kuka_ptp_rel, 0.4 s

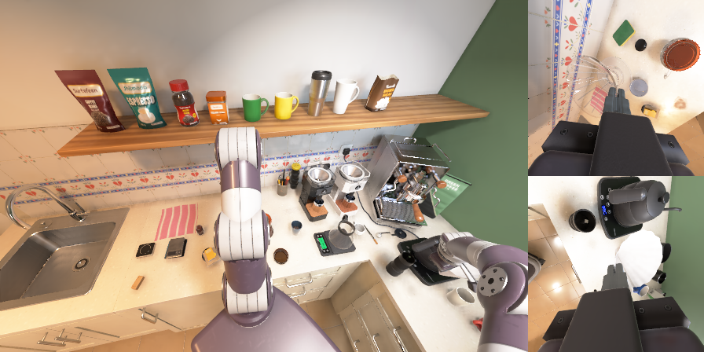R joints -7 51 10 71 -38 30 -21, 654 -185 278, 41 -26 -87, 75 -45 49, 3. L joints 52 16 22 103 -37 17 -35, 314 579 356, 13 45 -89, -25 -85 -46, 3. Torso joints 961. Base. Head 48 42. Camera -1 64 944, 50 55 -67, 74 -67 0

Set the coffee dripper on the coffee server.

R: GRIP(0.0)
L: PTP_REL {A1 -13.77, A2 -12.50, A3 -2.39, A4 8.32, A5 3.22, A6 8.33, A7 2.20}
L: GRIP(0.0)
